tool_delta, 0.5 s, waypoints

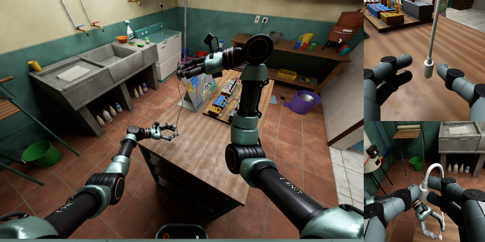R 2 237 449, -87 41 29, 34 6 94, 6, tips 0 -13 145, 12 10 146, -12 10 147. L -47 648 492, 91 29 29, 31 -4 -95, 31, tips 0 25 146, 12 -24 147, -12 -23 146. Base. Head 0 48. Camera 746, 0 74 67, 100 0 0

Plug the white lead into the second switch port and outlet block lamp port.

R499500500501500500494t500509496i500492497m500492497 L501503513500497499486t500491500i500508500m500506500 B500501500
